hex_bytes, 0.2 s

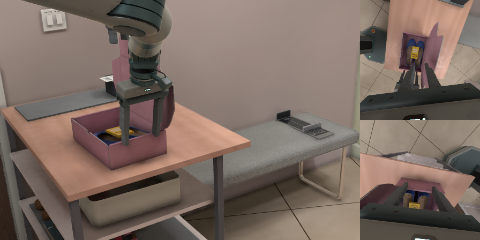R -129 504 1218, -12 98 19, -83 0 -55, 83. L -182 264 1358, 5 100 3, 61 -6 79, 34. Base. Camera 1331, -2 36 93, 100 5 0

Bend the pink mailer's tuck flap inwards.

80080080080080080058A7BA8F87A98558179C2BCD800800800
